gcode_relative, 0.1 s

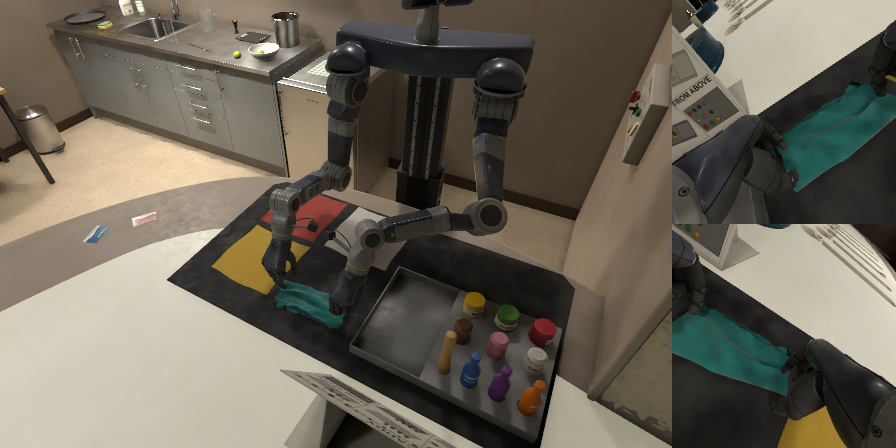R 511 -241 41, -12 14 -98, 98 -13 -14, 24, tips 15 19 125, 15 72 126, 7 44 74, -10 41 66, -21 39 59. L 545 -62 42, -16 -10 -98, -98 16 14, 21, tips 15 -21 124, 15 -71 126, 6 -44 74, -10 -41 66, -22 -39 60. Base. Camera 1193 233 989, -67 -31 -67, -38 92 -4

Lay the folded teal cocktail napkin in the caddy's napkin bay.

T1 G91 G1 X-0.6 Y0.2 Z2.0 A-0.2 B-1.0 C0.0 S19.8
T1 M100 (thumb) 0.4 1.6 -0.5
T2 G91 G1 X-2.3 Y0.5 Z2.0 A0.0 B-0.9 C0.0 S14.6
T2 M100 (thumb) -0.1 -3.5 0.3
